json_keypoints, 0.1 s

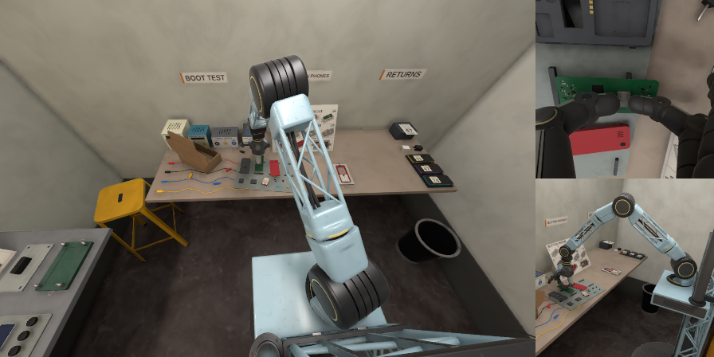R 792 174 836, 11 -2 -99, 99 -12 11, 8, tips 0 -18 158, 30 105 171, 0 14 160, -30 106 171. Camera 15 196 1639, 61 -6 -79, -9 -100 0
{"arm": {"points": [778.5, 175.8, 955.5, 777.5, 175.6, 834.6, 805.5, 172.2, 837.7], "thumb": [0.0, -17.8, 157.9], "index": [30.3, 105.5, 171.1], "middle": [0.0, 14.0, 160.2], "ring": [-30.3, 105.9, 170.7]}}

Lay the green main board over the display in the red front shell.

{"arm": {"points": [778.8, 175.9, 961.5, 781.7, 175.2, 841.1, 801.5, 172.8, 843.2], "thumb": [0.0, -12.8, 154.9], "index": [30.3, 99.5, 174.4], "middle": [0.0, 6.5, 156.2], "ring": [-30.3, 98.9, 175.1]}}
